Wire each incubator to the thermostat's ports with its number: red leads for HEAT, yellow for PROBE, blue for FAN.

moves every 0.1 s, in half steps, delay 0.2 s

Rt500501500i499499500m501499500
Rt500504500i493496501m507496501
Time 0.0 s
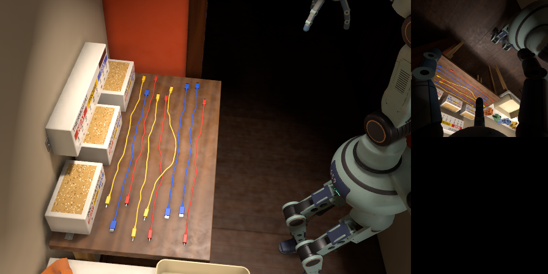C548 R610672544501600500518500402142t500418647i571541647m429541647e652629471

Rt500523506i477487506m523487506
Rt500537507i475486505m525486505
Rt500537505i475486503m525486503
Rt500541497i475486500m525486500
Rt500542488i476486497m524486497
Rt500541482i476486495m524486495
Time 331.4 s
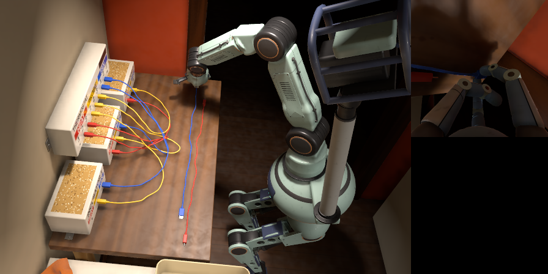C548 R510769570503586550505450586021t500529602i513502642m486502643e564662497

R467440504500466500500
R465440504500464500500
R465440504501462502500
R465442504501464502500
R463442505500464500500
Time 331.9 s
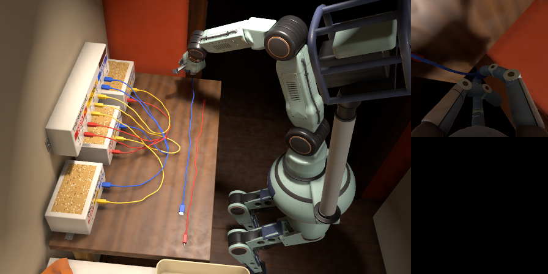C548 R501753571487586549478450584021t500529601i513502642m486502643e571659493

R462450506500462500500
R459456509500462500500
R453466511500464500500
R447478511500464500500
R443488513501464502500
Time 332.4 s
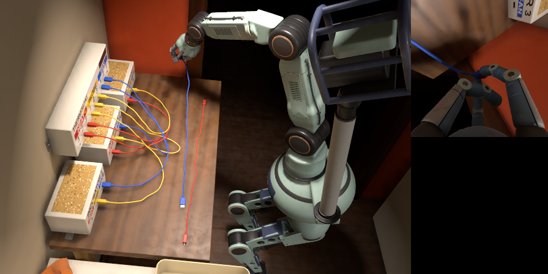C548 R490739573471586541451450571021t500529602i513502642m486502643e571659494

R438498512501462502500
R443510513500464500500
R451520512500464500500
R460532508501464502500
R469544507501462502500
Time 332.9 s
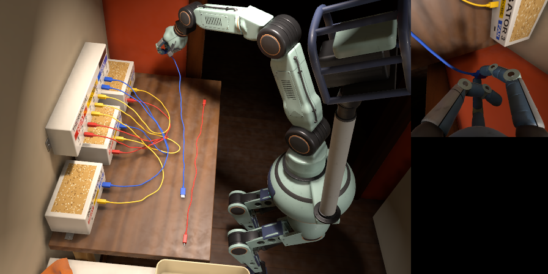C548 R474739576460587529430450551021t500529601i513502642m486502643e563665503

R477556507501462502500
R482564504501464502500
R486566503500464500500
R486564503500464500500
R474556505501470502500
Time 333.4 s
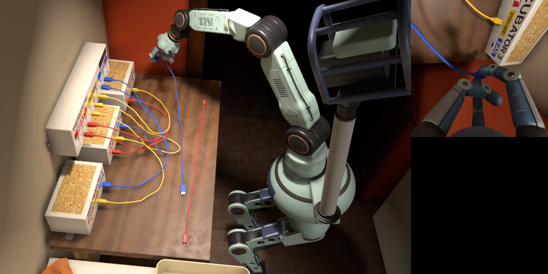C548 R466753577452586514417450525021t500529602i513502642m486502643e556672512

R462546506501478502500
R457530505
R461516504
R475506503
R492500501500500500500
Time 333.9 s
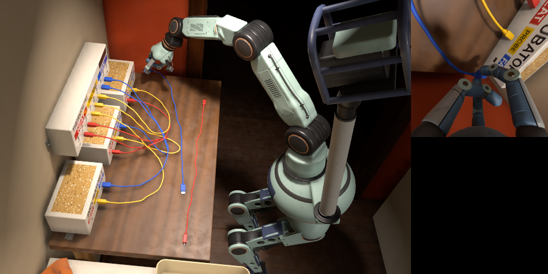C548 R458765578450586504414450508021t500529601i513502642m486502643e548682519

hold
hold
hold
hold
hold
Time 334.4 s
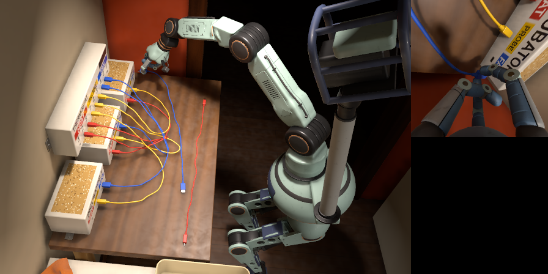C548 R456765578450586504414450508021t500529602i513502642m486502643e547683520

R497510493501500502500
R492522484502500506500
R488532474501500508500
R487536471501500508500
R489526481502500506500
R491514493
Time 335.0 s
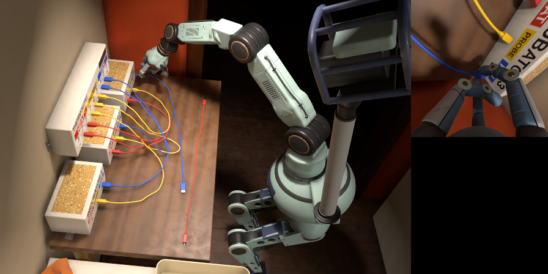C548 R454771574446584504416446507021t500529601i513502642m486502643e547683518

R493506498
R494502500
R496500501
R496500501
R496500500
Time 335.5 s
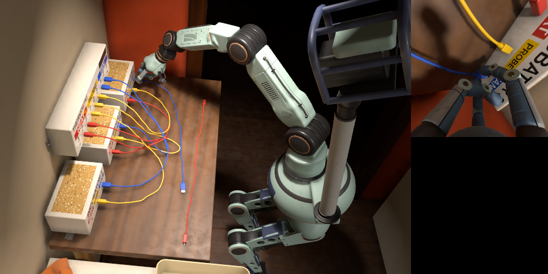C548 R452774572445583505417445507021t500529602i513502642m486502643e545684518

R496500500
R494498500
R492500501
R492500501
R492500501
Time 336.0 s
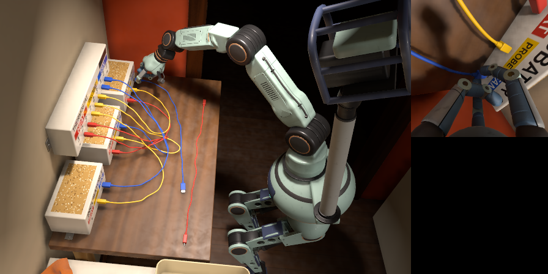C548 R450773572445583505417444507021t500529601i513501642m486501642e545684518

hold
hold
hold
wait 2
R490502502499502503500
R485502501497502503500
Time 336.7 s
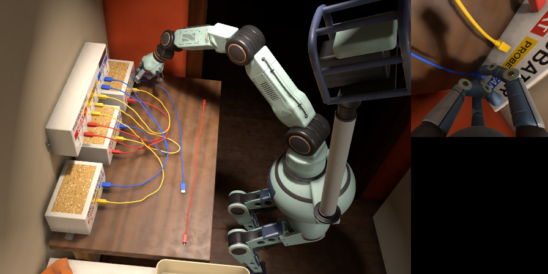C548 R450773572445583505417445507021t500529601i513500641m486500642e544685518

R483502500496502501500
R483504500
R485504501
hold
hold
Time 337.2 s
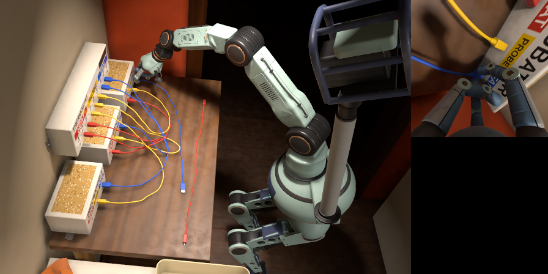C548 R448773573444583504418444509021t500529602i513496640m486497640e544686519

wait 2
R497504499
R504504499
R504504499
hold
R498502501
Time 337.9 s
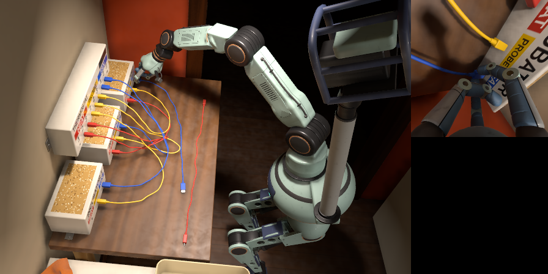C548 R449773572444583504418444509021t500529601i513498641m486498641e544685518

hold
Rt500499500
Ri487501494m513500494
Rt500498501
hold
Rt500499500
Rt500500499
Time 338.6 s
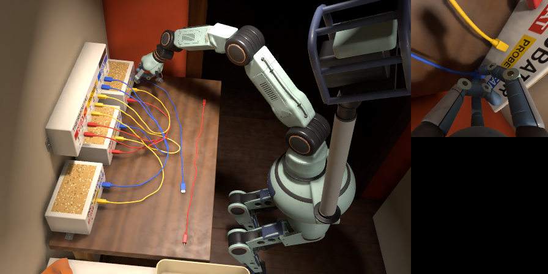C548 R449773572444583504418444509020t500527602i513498641m486499641e544685518

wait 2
Rt500500498i502502500m498502500
Ri501502500m499502500
Rt500501499i501503500m499503500
Rt500500499i501503500m499503500
Ri501503500m499503500
Rt500499500i501503500
Rt500499500i502501500m498501500
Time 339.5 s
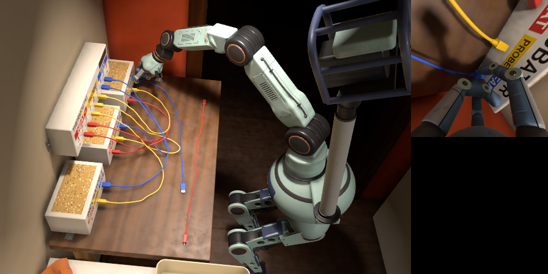C548 R449773572444583504418444509023t500527599i515501641m483501641e544685518

Ri502502500m498502500
Rt500500499i503505502m497505502
Rt500500498i502505502m499505502
Rt500501499i500504501m501504501
Rt500501500i499503501m502503501
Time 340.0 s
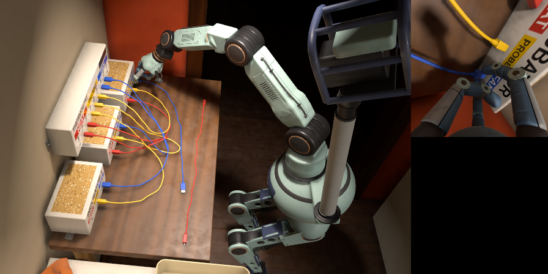C548 R449773572444583504418444509028t500526598i518506642m481507643e544685518

Rt500502505i502504504m499503504
R506496500501500502500i502503504
R513494500
R523498500505498507500
R533506498506496511500m500501500
R529510498503498507500
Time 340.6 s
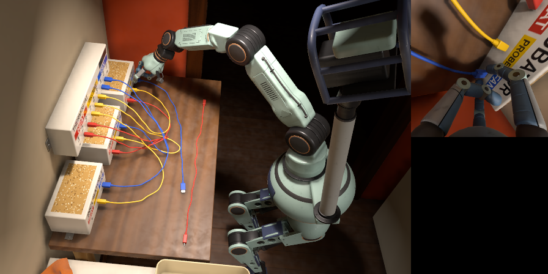C548 R450773572443582504419442508033t500529602i520511646m480511647e546683518

R518508497
R508506499500500500500
hold
hold
Ri492496500m508495500
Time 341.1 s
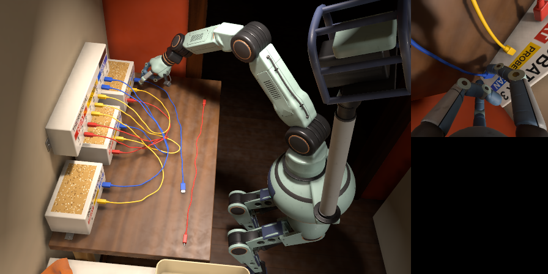C548 R456774572439579506421439506034t500529602i520511647m480512647e548680517

Ri489494500m511493500
hold
hold
Ri497498500
hold
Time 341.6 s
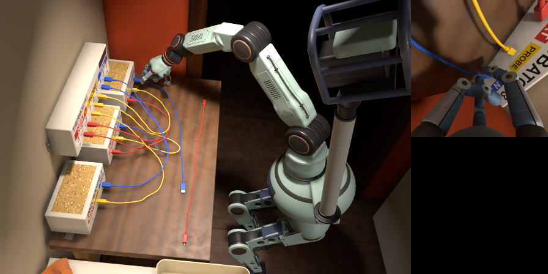C548 R456774572439579506421439506018t500529602i510506647m490505647e548680517

Ri497498499m503500499
Ri496498499m504500499
Rt500500499i495498498m505500498
Ri494498497m506499498
Rt500499500i494498496m506499497
Rt500500501i493498496m507499497
R500500500i493499496
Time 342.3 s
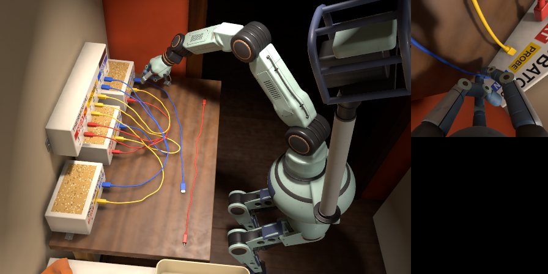C548 R456774572439579506421439506016t500528602i509505647m491505647e548680517

R496500500i493499495
R489500500
R485500501
R484498502
R481498501t500500499i499504503m499505502
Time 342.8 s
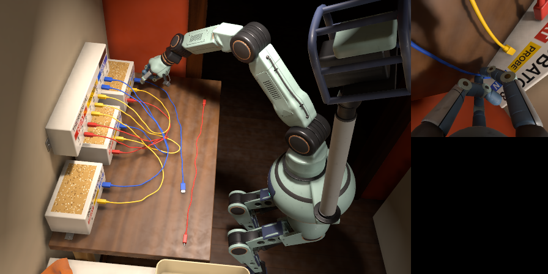C548 R454774572439579506421439506015t500529603i509502645m492502645e548681517

R478498500i497508504m499509503
R474498499i494513504m499516504
R472496500i495519504m500522504
R468496499t500500501i501523506m498523505
R464498501i506526506m498524505
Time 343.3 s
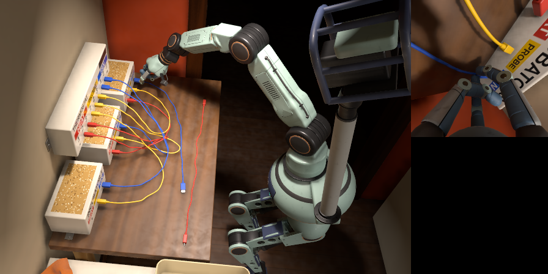C548 R452774572439579505421439507016t500529602i507496645m489497646e546683518

R460498500
R458500501
R458500501
hold
hold
